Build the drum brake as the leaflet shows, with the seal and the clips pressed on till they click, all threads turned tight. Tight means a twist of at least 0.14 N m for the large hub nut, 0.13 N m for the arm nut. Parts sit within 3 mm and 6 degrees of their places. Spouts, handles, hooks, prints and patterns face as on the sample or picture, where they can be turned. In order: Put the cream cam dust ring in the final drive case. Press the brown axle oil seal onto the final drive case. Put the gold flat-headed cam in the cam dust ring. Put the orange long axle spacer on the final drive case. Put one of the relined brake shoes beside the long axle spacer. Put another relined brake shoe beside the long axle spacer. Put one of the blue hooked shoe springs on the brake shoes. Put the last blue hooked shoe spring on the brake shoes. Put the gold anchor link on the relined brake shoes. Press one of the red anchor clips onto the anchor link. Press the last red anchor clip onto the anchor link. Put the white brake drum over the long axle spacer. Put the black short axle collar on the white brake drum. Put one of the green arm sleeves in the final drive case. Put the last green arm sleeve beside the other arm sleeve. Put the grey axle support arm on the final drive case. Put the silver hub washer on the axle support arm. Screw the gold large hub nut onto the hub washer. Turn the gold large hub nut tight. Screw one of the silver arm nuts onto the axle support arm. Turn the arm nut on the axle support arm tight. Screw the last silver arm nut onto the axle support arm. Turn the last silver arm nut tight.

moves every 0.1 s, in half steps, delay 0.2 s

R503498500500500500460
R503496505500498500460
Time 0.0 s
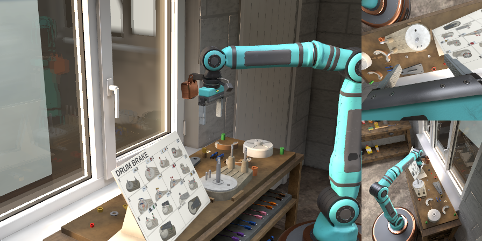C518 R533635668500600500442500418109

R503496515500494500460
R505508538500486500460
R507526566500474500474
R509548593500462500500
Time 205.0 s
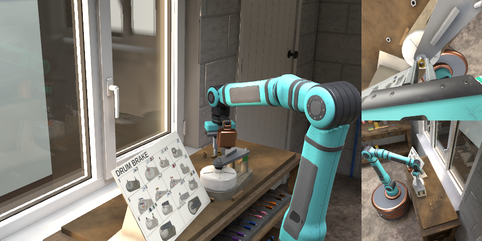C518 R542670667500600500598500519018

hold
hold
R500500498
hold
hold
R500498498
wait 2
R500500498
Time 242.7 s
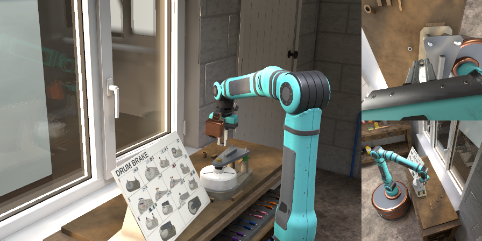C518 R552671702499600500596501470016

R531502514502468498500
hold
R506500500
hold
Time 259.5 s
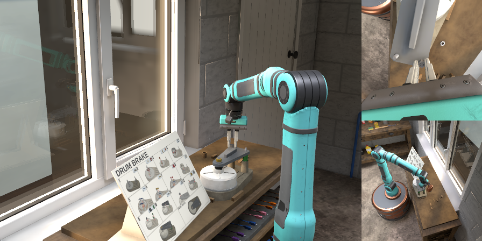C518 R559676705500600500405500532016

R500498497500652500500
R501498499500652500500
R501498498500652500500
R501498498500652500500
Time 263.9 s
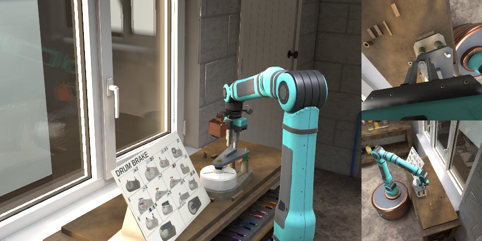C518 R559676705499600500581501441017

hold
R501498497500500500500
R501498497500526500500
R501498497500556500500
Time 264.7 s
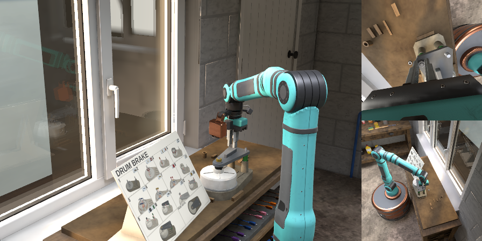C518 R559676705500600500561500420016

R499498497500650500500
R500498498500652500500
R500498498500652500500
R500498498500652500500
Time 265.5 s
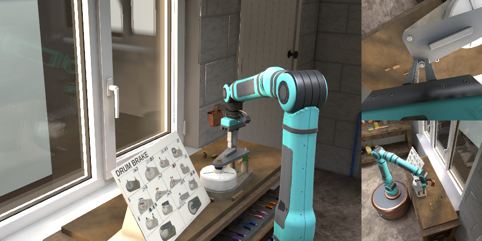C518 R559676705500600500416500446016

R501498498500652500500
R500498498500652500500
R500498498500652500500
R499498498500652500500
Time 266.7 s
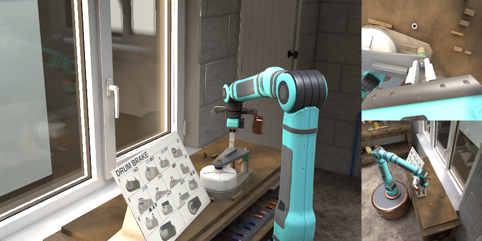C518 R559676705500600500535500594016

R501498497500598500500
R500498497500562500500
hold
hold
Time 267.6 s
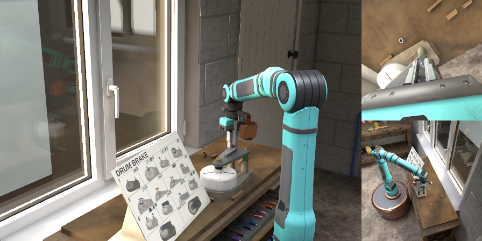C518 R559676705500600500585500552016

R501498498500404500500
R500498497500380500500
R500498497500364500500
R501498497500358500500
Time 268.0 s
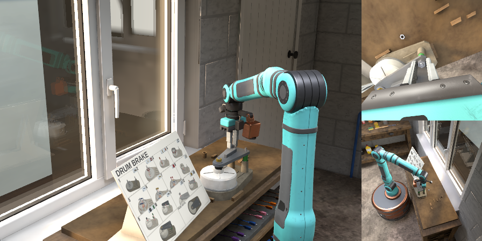C518 R559676706500600500557500582024

R501496497500356500500
R502496498500354500500
R500496496502354500500
R501498496502354500500
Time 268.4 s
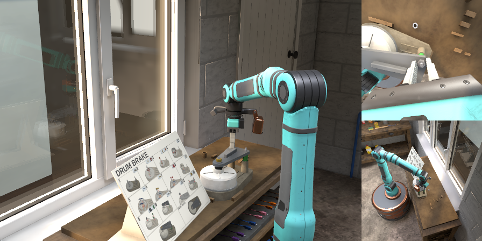C518 R559676706500600499492501600024

R499498497502354501500
R499498497500354500500
R500498497500354500500
R501496497500354500500
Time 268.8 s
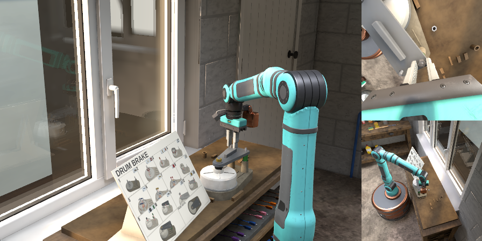C518 R559676705500600500423500563024

R501496497501354502500
R502496498500354502500
R500498498500354500500
R500498498500354500500
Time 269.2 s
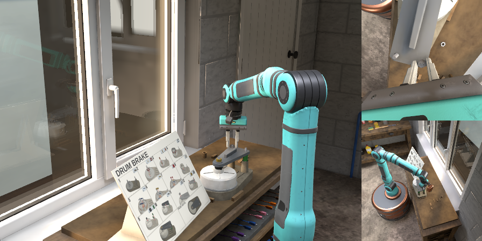C518 R559676705500600500401500488024

R501498498500354500500
R501498498500354500500
R501498499500360500500
R501498497500386500500
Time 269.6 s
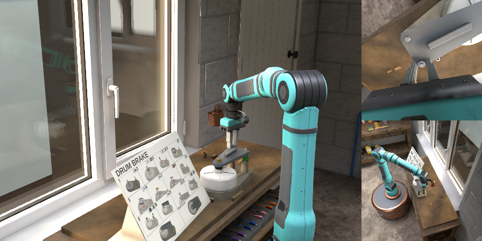C518 R559676705500600500439500421024

R501496497500416500476
R500496498500450500500
hold
hold
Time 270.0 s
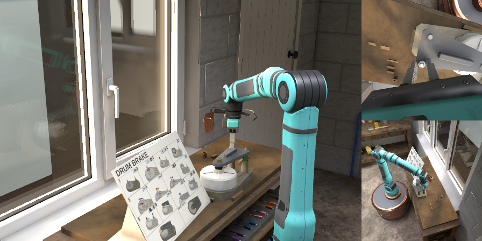C518 R559676705500600500496500400016

R500496498500504502500
R500496498500532502500
R500498498500564500500
R500498498500600500500
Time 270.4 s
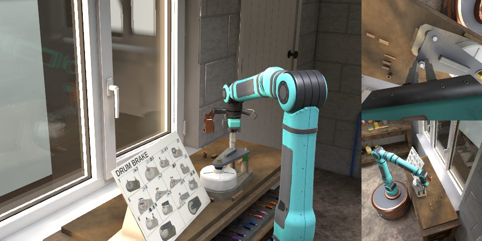C518 R559676705500600500501500400016

R500498498500626500500
R500498498500642500500
R501498497500648500500
R500498497500650500500
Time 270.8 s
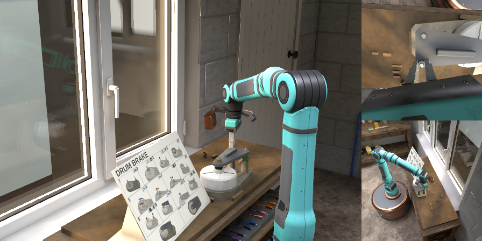C518 R559676705500600500450500414016

R501498499500650500500
R501498498500650500500
R501498498500650500500
R500498498500650500500
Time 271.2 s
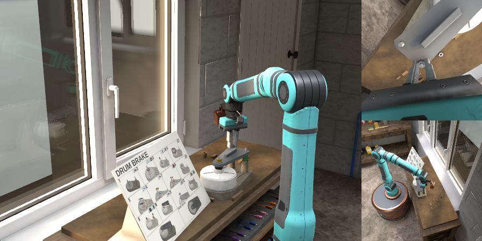C518 R559676705500600500403500478016

R500498498500650500500
R499498498500650500500
R501498497500652500500
R500498497500652500500
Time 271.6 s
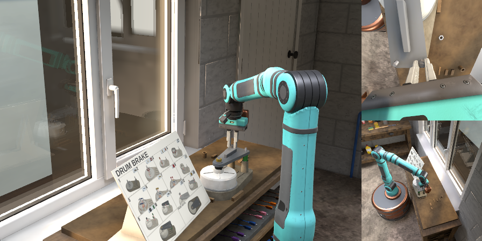C518 R559677705500600500424500565016

R501498498500652500500
R501498498500650500500
R500498498500650500500
R500498498500640500500
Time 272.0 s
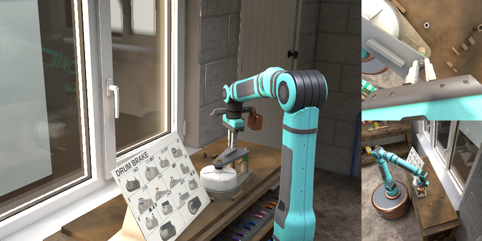C518 R559677705500600500486500599016

R500498498500614500500
R501496497500580500500
R501496497498546501500
hold
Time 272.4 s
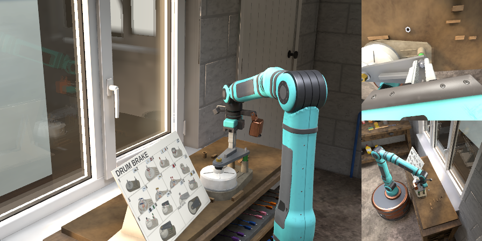C518 R559677705500600500555500584016

hold
hold
hold
hold
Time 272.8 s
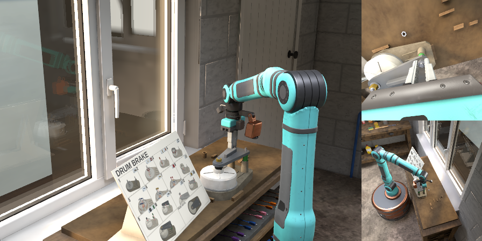C518 R559677705500600500566500576016

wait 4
R500494497501508502500
R500494497501518502500
R500494497500530500500
R500494497500536500500
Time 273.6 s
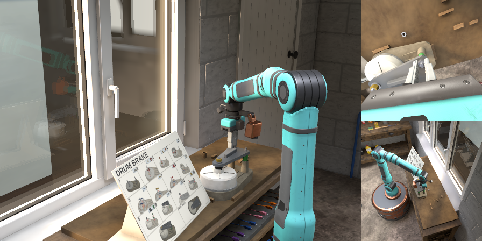C518 R559677705500600500568500573016

R500494497500534500500
R500494497500528500500
hold
R501494496500512500500
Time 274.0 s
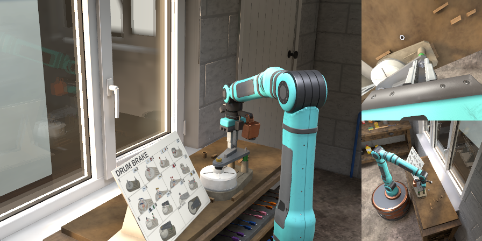C518 R559677705500600500579500561016

R500498497500498500500
hold
hold
hold
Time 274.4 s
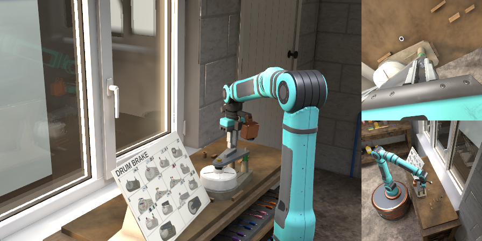C518 R559677705500600500580500560016

hold
R500498497500476500510
R500498497500450500507
R500498497500418500500
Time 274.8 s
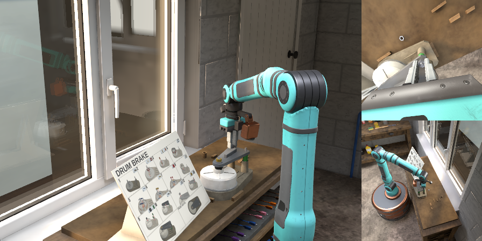C518 R559677705500600500576500565025

R501496499500394500500
R502496499500380500500
R501496497500378500500
R501498497500398500500
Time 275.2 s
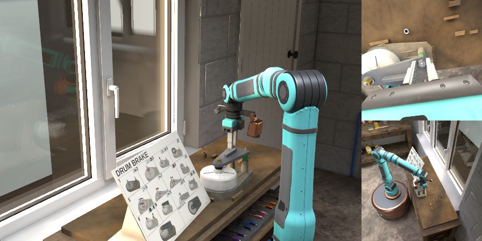C518 R559677705500600500530500595023

R502498498502424500477
R500498498502456500500
R500498498502478500500
hold
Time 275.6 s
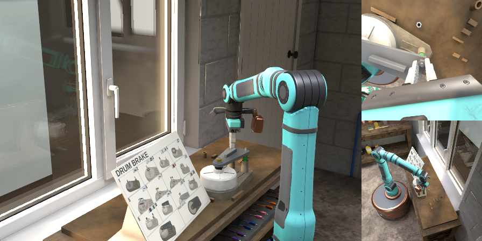C518 R559677705500600500489500599017

R500498498500500500500
R500498498500508500500
R500498498500516500500
R500498498500522500500
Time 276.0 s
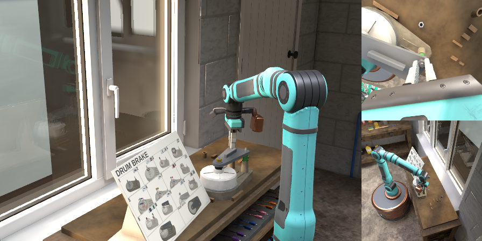C518 R559677705500600500488500599016

R500498498500496500500
hold
hold
hold
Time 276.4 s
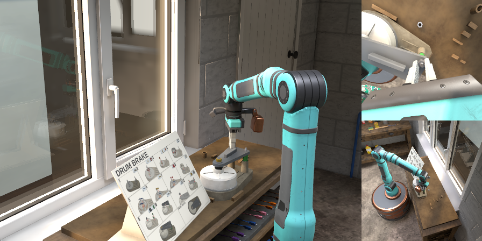C518 R559677705500600500489500599016

hold
R500498498500508500500
R500498498500518500500
R500498498502522500500
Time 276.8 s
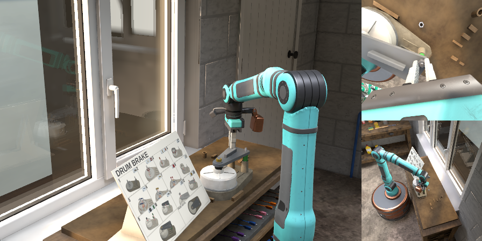C518 R559677705500600500488500599016

R500498498500498500500
hold
hold
hold
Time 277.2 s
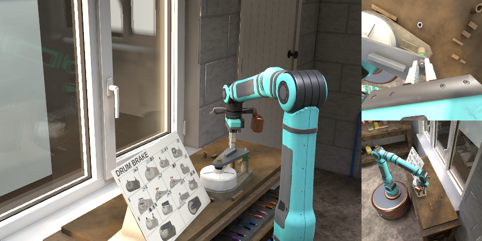C518 R559677705500600500489500599016

hold
R500498498500508500500
R500498498500516500500
R500498498500522500500
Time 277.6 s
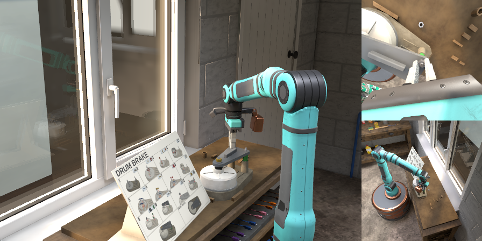C518 R559677705500600500489500599016

R500498498500498500500
hold
hold
hold
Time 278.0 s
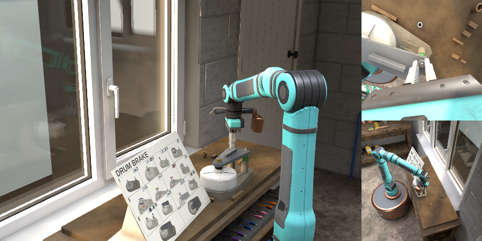C518 R559677705500600499491501600016

hold
R500498498500508500500
R500498498500516500500
R500498498500522500500
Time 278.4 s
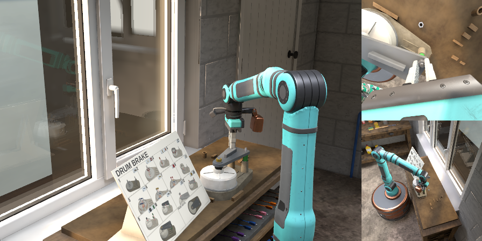C518 R559677705500600499489501599016

R500498498500498500500
hold
hold
hold
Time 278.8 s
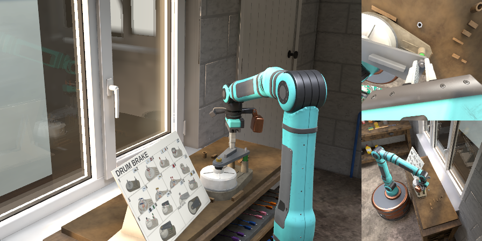C518 R558677705500600499492501600016

hold
R500498498500508500500
R500498498500516500500
R500498498500522500500
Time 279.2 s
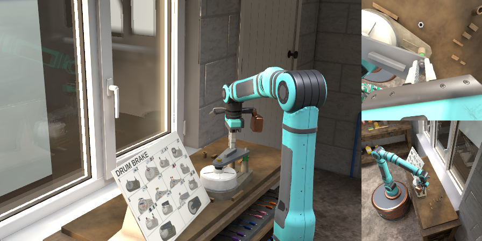C518 R558677705500600499490501600016

R500498498500498500500
hold
hold
hold
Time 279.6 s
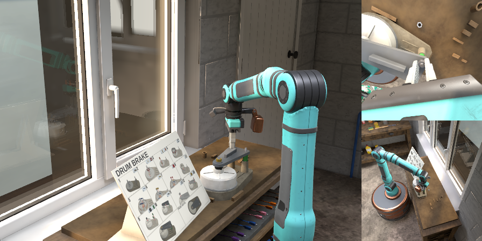C518 R558677705501600499493501600016

hold
R500498498500508500500
R500498498500516500500
R500498498500522500500
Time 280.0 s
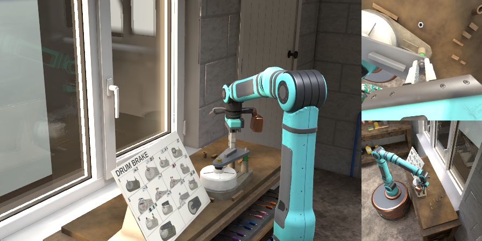C518 R558677705501600499491501600016

R500498498500498500500
hold
hold
hold
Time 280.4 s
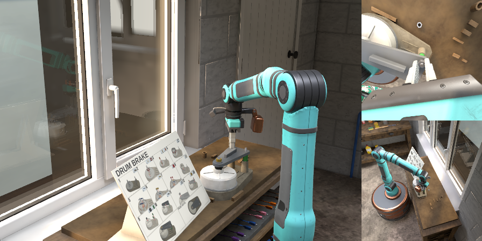C518 R558677705501600499493501600016

hold
R500498498500508500500
R500498498500516500500
R500498498500522500500
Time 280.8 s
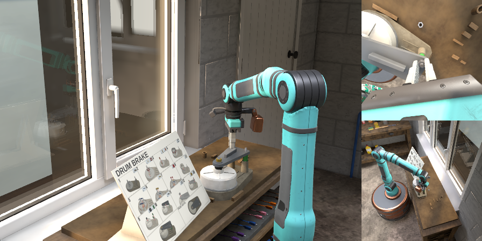C518 R558677705501600499492501600016

R500498498500498500500
hold
hold
hold
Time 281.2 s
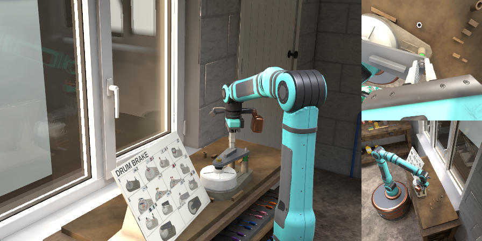C518 R558677705501600499494501600016

hold
R500498498500508500500
R500498498500516500500
R500498498500522500500
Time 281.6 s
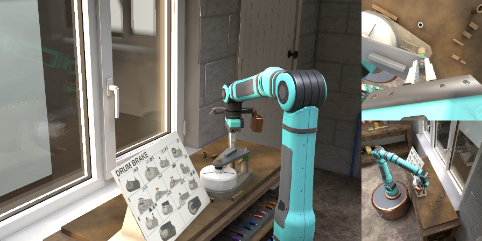C518 R558677705501600499492501600016

R500498498500498500500
hold
hold
hold
